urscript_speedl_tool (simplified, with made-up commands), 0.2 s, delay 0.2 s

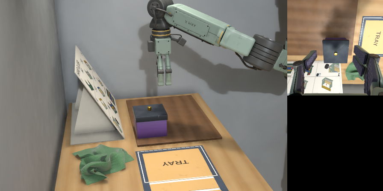R 49 410 1301, 0 100 0, 13 0 -99, 88. Base. Camera 620, -1 34 94, 100 4 0

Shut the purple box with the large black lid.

speedl(in_tool([0.000, 0.000, 0.000, 0.00, 0.00, 0.00]), a=5)
rq_move(1)
set_base([0.000, 0.000, 0.00])
